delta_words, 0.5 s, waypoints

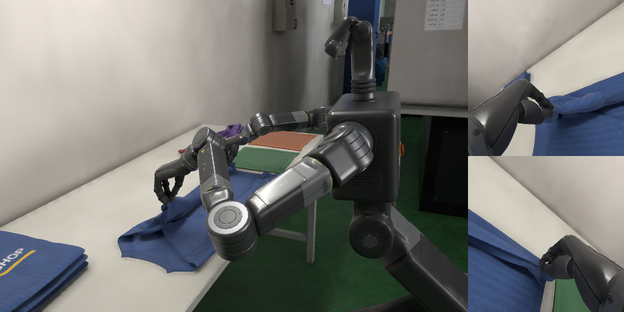R -42 553 1490, -18 98 8, -89 -20 40, 0, tips 12 42 125, 21 53 126, 1 51 126, -12 47 122, -27 49 110. L -206 482 1027, -17 98 4, 96 17 -21, 0, tips 15 -39 125, 22 -50 126, 8 -50 126, -12 -47 122, -28 -49 109. Base. Camera 1405, -1 33 94, 100 3 0

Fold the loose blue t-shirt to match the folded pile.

R right 6 down 9 near 3 tipaway 1 tipleft 3t509544475i498476488m504486492r500500500l500500500 L right 42 down 50 near 19 ccw 12t506455474i496524488m496513493r500500500l500500500 B500500500
